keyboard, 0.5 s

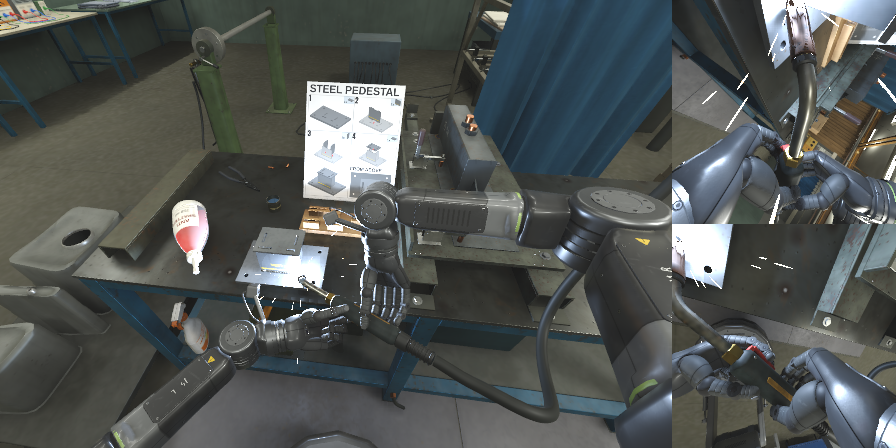R 66 500 249, -24 54 -81, 50 78 38, 31, tips 14 23 125, 20 68 126, 4 69 125, -13 70 122, -29 66 109. L 31 516 279, 84 -54 2, -49 -78 -38, 37, tips 15 -17 124, 24 -69 125, 7 -69 124, -10 -42 56, -22 -42 51. Base. Head -8 42. Camera 611, 0 70 71, 100 0 0

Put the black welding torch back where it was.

R> a1 x15 L> a2 x15
